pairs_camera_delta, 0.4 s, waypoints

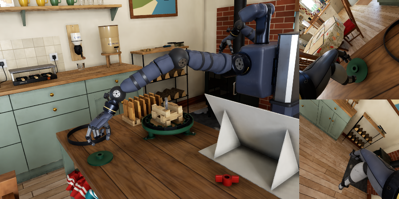R 600 -377 1844, 7 95 30, -55 -21 80, 96, tips 15 -12 123, 21 106 124, 4 106 125, -13 107 122, -28 104 102. L -222 181 1050, 8 95 30, 86 -22 46, 54, tips 15 -13 124, 24 -81 125, 7 -82 126, -10 -40 66, -21 -39 60. Base. Camera 560, -7 -95 -30

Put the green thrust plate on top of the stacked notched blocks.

R: position x=+0 y=+0 z=+0 thumb thumb_x=+0 thumb_y=+0 thumb_z=+0 | L: position x=-4 y=+27 z=-9 rotation rx=-0.4 ry=-3.8 rz=-0.8 grip=+1 thumb thumb_x=+0 thumb_y=+0 thumb_z=+0 index index_x=+0 index_y=+0 index_z=+0 middle middle_x=-1 middle_y=+0 middle_z=+0 ring ring_x=+0 ring_y=+0 ring_z=+0 little little_x=+1 little_y=-1 little_z=-1 | base forward=+0 left=+0 turn_left=-0.1
